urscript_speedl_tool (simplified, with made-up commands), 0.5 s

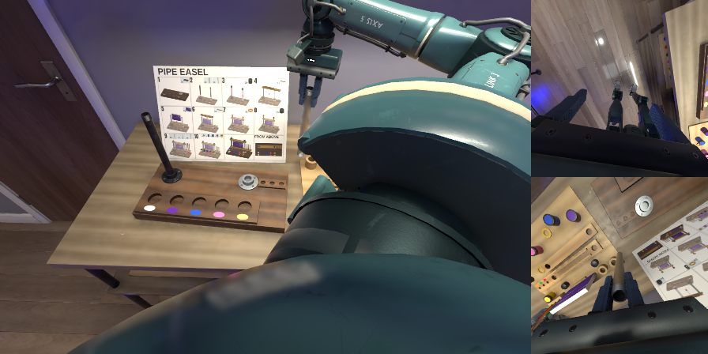R 108 316 544, 0 100 -1, -91 0 41, 20. L -388 244 -33, 0 100 0, 56 0 83, 110. Base. Head -56 48. Camera 580, 0 75 67, 100 0 0

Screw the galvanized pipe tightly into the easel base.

right: speedl(in_tool([0.045, 0.044, -0.002, 0.00, 0.00, -1.76]), a=5)
right: rq_move(255)
left: speedl(in_tool([0.000, 0.000, 0.000, 0.00, 0.00, 0.00]), a=5)
left: rq_move(0)
set_base([0.000, 0.000, 0.000])
set_head([0.00, 0.00])
